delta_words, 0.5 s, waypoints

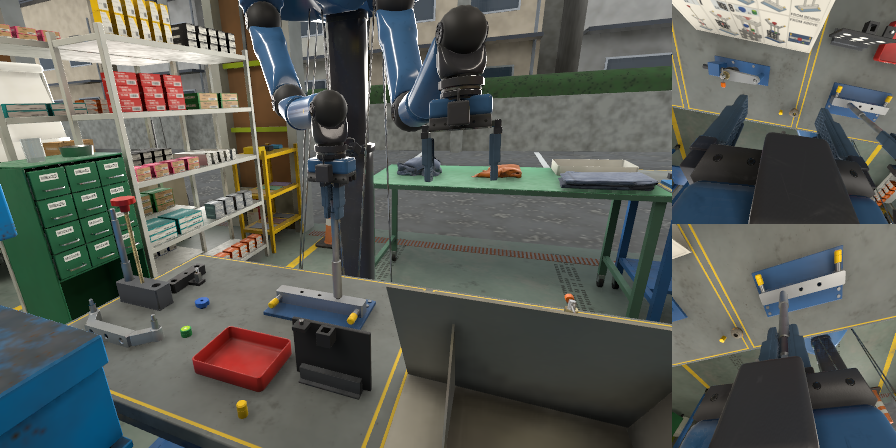R -15 231 784, 0 100 0, -89 0 46, 15. L 206 121 612, 1 99 -13, -92 6 39, 94. Base. Camera 1231, -1 31 95, 100 4 0

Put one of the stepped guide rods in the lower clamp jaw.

R left 1 up 3 away 1 cw 63 close 15 L up 1 away 1 B500500500
